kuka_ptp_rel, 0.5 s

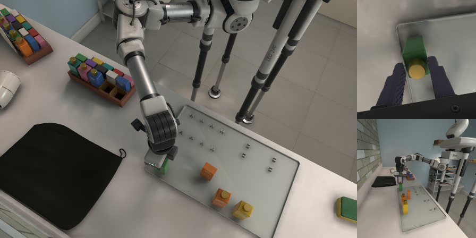R joints 33 103 -92 98 -77 86 -44, 741 144 102, 0 0 -100, -95 -31 0, 33. Torso joints 631. Base. Camera 940 339 901, -37 -28 -89, -67 74 5

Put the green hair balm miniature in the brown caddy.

GRIP(0.0)
